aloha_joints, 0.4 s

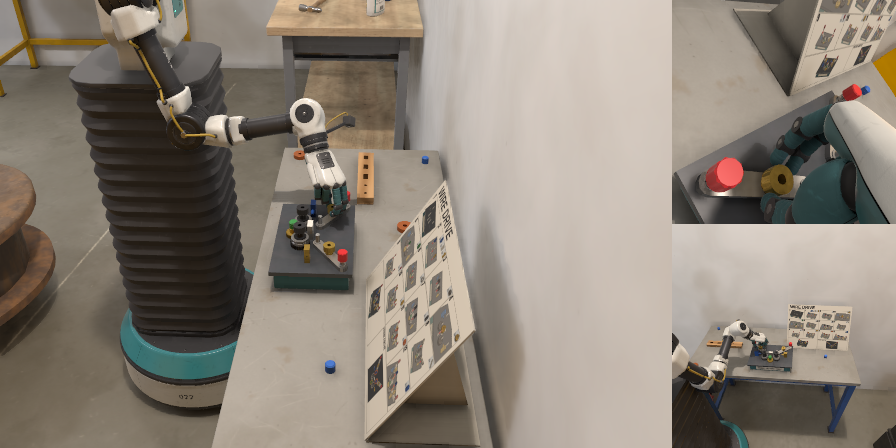R joints 14 4 87 -29 -82 59, 477 -348 888, -1 -2 -100, 49 -87 1, 24, tips 15 27 124, 23 66 124, 5 66 124, -10 42 56, -22 41 51. Torso joints 443. Base. Camera 548 -1588 1696, -4 82 -57, 100 5 0
[0.242, 0.067, 1.520, -0.511, -1.436, 1.028, 0.25, 0.015, 0.027, 0.124, 0.023, 0.066, 0.124, 0.005, 0.066, 0.124, -0.010, 0.042, 0.056, -0.022, 0.041, 0.051, 0.443, 0.000, 0.000, 0.000]

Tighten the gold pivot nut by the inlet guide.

[0.086, 0.325, 1.746, 0.184, -1.172, 0.210, 0.24, 0.015, 0.028, 0.124, 0.023, 0.066, 0.124, 0.005, 0.065, 0.124, -0.011, 0.042, 0.056, -0.021, 0.041, 0.051, 0.443, 0.000, 0.000, 0.000]
